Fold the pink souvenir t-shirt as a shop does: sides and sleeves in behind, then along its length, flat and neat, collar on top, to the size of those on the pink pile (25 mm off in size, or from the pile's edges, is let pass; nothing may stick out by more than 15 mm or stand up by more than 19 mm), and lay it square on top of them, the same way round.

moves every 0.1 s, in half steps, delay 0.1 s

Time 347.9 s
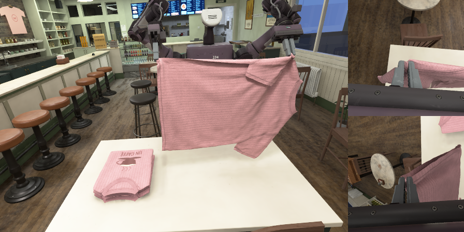C525 R481532457500578437500563578003e448505562 L620537457501578437400501500007e663505557

R501502466 L501504465
R501502479 L501506477496500501500
R501504492498500499500 L501506490
R500512506 L500516506500498500500
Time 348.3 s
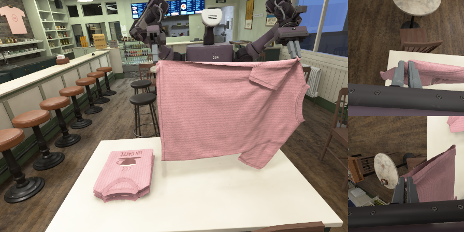C525 R481533448500576436500564576003e451504558 L620539448500576435400500500007e661506552

R499520521502500501500 L499524521502498501500
R498530533506500502500 L499532534504500499500
R499536542506500500500 L501536542508500501500
R500536544509500499500 L500538544511500499500
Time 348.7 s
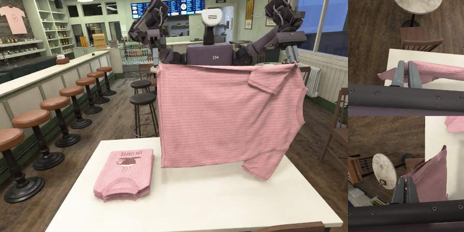C525 R481538451500577437499563577003e449506559 L620544452501577436400500499007e664508553

R499534542513500500500 L499536542513500500500
R499532540515500501500 L499534540515500501500
R499532540517500499500 L499532540517500499500
R499532540517500499500 L501532540517500499500
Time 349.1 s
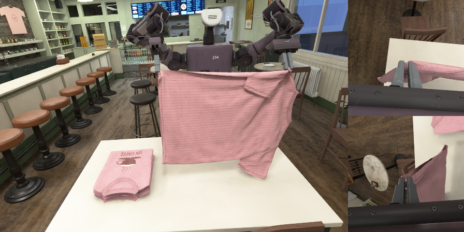C525 R481546460500583444499556583003e445509561 L620553460501582443400500499007e666511554

R499532540517500499500e502496501 L501532542517500499500e499496502
R499530542519500500500 L501530542519500500500e494490504
R500528544518500502500 L499528542519500500500e494492500
R501530542518500502500 L501530542519500500500e499500497
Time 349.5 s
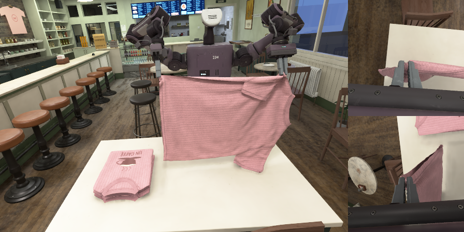C525 R481553468501589455500545589003e445509562 L620560469501589455400500499007e667510555

R499530540517500499500 L501530542517500499500e501502496
R499530542515500499500 L501530542516500501500e503504499
R500530544515500501500e499496508 L498528544515500501500e504504501
R500528546513500500500e500494513 L500528546513500500500e505504504
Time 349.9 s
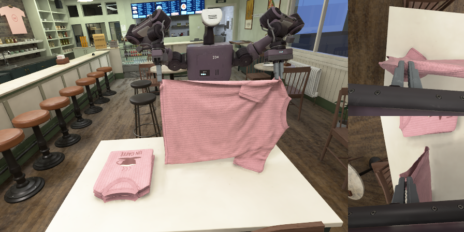C525 R481560477501594467499533594003e444510562 L620567477500594467400500499007e668511556

R500526546511500499500e496498513 L501526547511500499500e506504508
R500526546510500501500e494502513 L501526547511500499500e507504511
R500526546510500501500e494502513 L500526546508500501500e507504511
R500528546508500501500e491504516 L500528546508500501500e509506511
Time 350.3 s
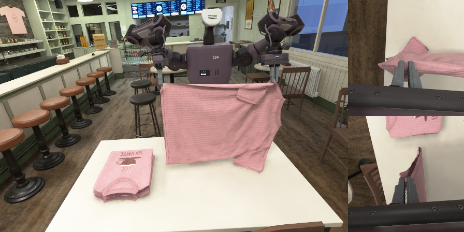C525 R481567486500597475499525597003e442510566 L620573487500597475400500500007e670513558

R500528546509500499500e491506516 L500528546509500499500e508506509
R500528544509500499500e492506512 L500528544509500499500e506508506
R499528542510500501500e493506508 L501528542510500501500e507508504
R499530542510500501500e494506506 L499530540510500501500e506508502
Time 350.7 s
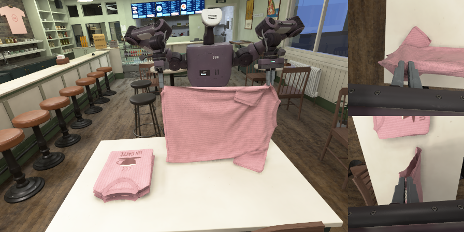C525 R481573496501598482499518598003e440511570 L619580497501598481400501500007e672515561

R499532540511500499500e494506506 L501532540511500499500e506510500
R499534540511500499500e494508504 L501532540511500499500e504510499
R499534540513500500500e496508501 L499534540513500500500
R499534540513500500500e496506499 L499534540513500500500
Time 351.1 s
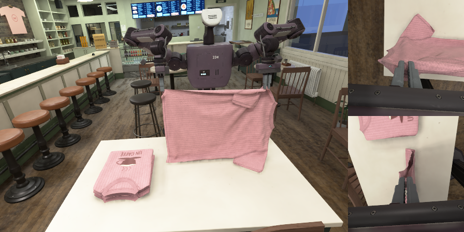C525 R481581504500599489499511599003e438513572 L619587505500599489400500499007e674517562

R501532536511500499500 L501534536511500499500
R500530532510500501500 L500530532511500499500
R499526527508500501500 L499526527508500501500
R499522523508500501500 L501522523508500501500
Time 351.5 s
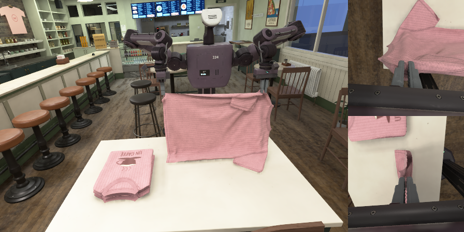C525 R481588511500600498499502600003e437515573 L619594512501600498400501500007e675520561

R500518519506500500500 L502518520506500500500
R500512513504500499500 L500512513504500499500
R499506508 L499506508
R500502506 L500502506
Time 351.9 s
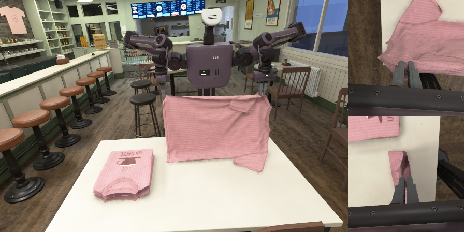C525 R481592515500600503499497600003e436517572 L619599516500600503400500500007e676522560

hold
hold
R499498502
hold
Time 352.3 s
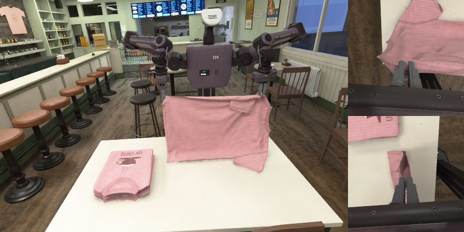C525 R481593516500600503499497600003e435517572 L619599516500600503400500500007e676522560

hold
L501498503
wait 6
R503502499502500501500 L504502499502500501500
R506504496 L508506496
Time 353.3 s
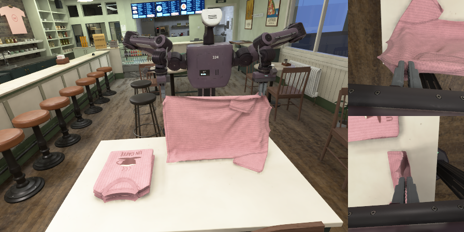C525 R481593515500600503499497600003e435517572 L619599516500600503400500500007e676522560

R505508491 L505512491500500500500
R502514486497500501500 L502516488497500501500
R500520481496500501500 L501520484e499512483
R499524479 L499524477496500499500e499510477
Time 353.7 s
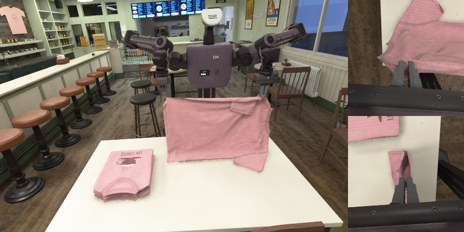C525 R482595513500600503499497600003e437516569 L620602514500600503400500499007e676523559

R501530473496500499500 L499528472496500499500e494502475
R500534468494500500500 L500532468496500501500e490498478
R500534468e502514469 L501534466494500500500
R500532468496500501500e501518466 L502532467494500500500
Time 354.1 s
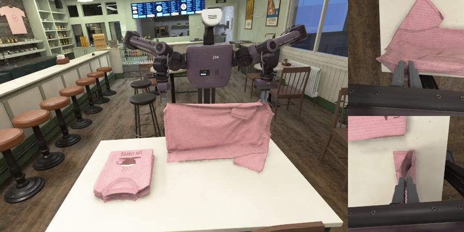C525 R482602506500600500499500600003e438517565 L620608508500600501400500499007e675525554

R500534468494500500500e506512470 L502534469494500500500e492510472
R500534468494500500500 L500534468e495520469
R500532468494500500500e506514470 L500532468494500500500
R501532466494500500500e500526468 L501532466494500500500e492516472
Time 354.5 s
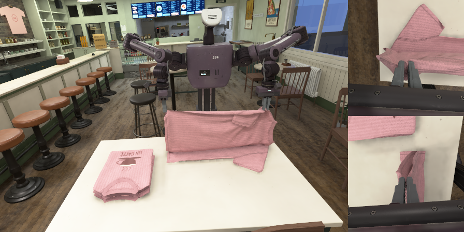C525 R482610499500600497499503600003e438520558 L620616500500600497400500499007e674527549

R499534466494500500500e500530468 L501534466494500500500e493522470
R498534468494500500500e501530471 L501534466494500500500e494526473
R501532466494500500500e501530471 L501532466494500500500e494528473
R501532466494500500500e503530472 L501532466494500500500e494528475
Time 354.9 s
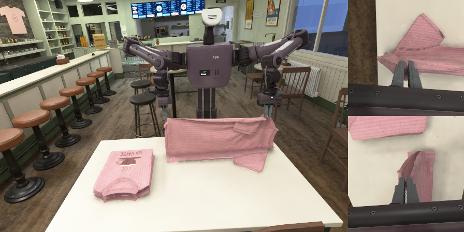C525 R481617491500600493499507600003e438526552 L620624492500600493400500499007e673531544

R501532466494500500500e507524473 L501532466494500500500e494526475
R501532466494500500500e507524473 L501532466494500500500e489520475
R501532466494500500500e506526475 L501532466494500500500e489520475
R501532466494500500500e508524475 L501532466494500500500e491526476
